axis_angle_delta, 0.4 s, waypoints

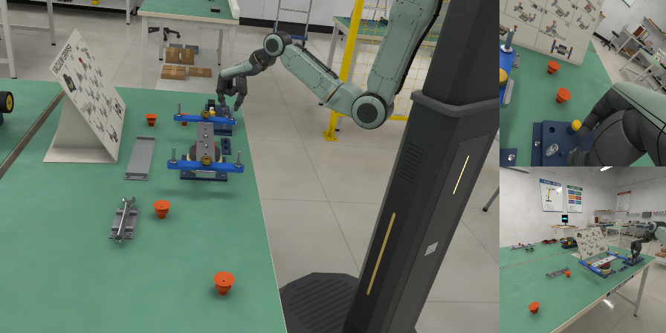R 518 224 896, 4 2 -100, 88 47 5, 13, tips 20 33 149, 21 78 150, 8 52 90, -13 48 79. Base. Camera -626 1004 1432, 69 -54 -48, -56 -82 11

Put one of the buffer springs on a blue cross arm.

position: 0.1 -0.1 -1.4; gripper: 1.3; thumb: 0.0 0.0 0.0; index: 0.0 0.1 0.0; middle: 0.0 0.0 0.0; ring: 0.0 0.0 0.0
base: 0.0 0.0 -0.1
